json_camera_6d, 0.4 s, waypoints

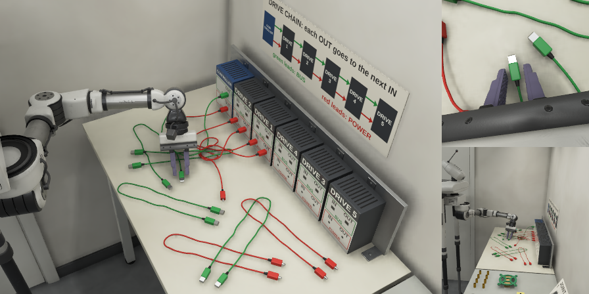R -123 74 1444, 6 97 22, -99 9 -10, 27. Base. Camera 1053, 1 -74 -68
{"arm": {"position": [-0.123, 0.074, 1.444], "rotation": [0.117, 0.216, -0.969, -0.991, 0.088, -0.100], "gripper": 0.027}, "base": [0.000, 0.000, 0.000]}

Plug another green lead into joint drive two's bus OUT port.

{"arm": {"position": [-0.123, 0.073, 1.444], "rotation": [0.119, 0.217, -0.969, -0.991, 0.089, -0.102], "gripper": 0.000}, "base": [0.000, 0.000, 0.000]}
